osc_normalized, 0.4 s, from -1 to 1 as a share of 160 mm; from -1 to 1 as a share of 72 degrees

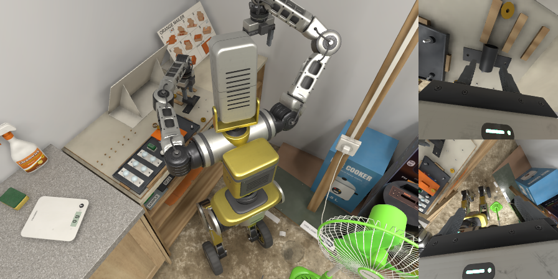R 316 -250 438, 0 0 -100, 0 -100 0, 110. L 570 -11 92, 1 0 -100, 63 -77 1, 52. Base. Camera -504 320 1088, 58 -23 -78, -43 -90 -6

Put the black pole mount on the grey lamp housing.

[0.000, 0.000, 0.000, 0.000, 0.000, 0.000, -1.00, -0.008, -0.010, -0.247, 0.003, 0.006, 0.001, 0.06, 0.000, 0.000, 0.000]
